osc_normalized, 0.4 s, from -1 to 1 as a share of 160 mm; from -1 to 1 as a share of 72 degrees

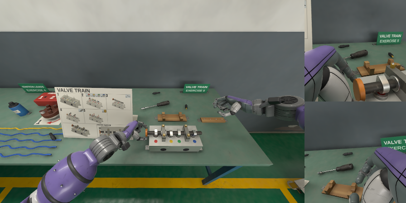R 459 -313 202, -6 76 -64, 100 8 0, 10, tips 17 29 107, 18 65 108, 7 44 74, -10 40 66. L 401 36 95, 15 -64 -75, -98 1 -21, 24, tips 16 -20 124, 15 -74 126, 6 -44 63, -10 -42 57. Base. Head 0 42. Camera 117 0 575, 74 0 -67, 0 -100 0

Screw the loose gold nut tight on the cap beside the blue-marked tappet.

[0.000, 0.000, 0.000, 0.000, 0.000, 0.000, 0.79, 0.000, 0.000, 0.000, 0.000, 0.000, 0.000, 0.000, 0.000, 0.000, 0.000, 0.000, 0.000, 0.001, 0.001, -0.004, 0.000, 0.000, 0.000, 0.29, -0.001, 0.055, 0.000, 0.005, -0.067, 0.002, 0.000, 0.006, 0.026, 0.000, 0.006, 0.019, 0.000, 0.000, 0.000, 0.000, 0.000]
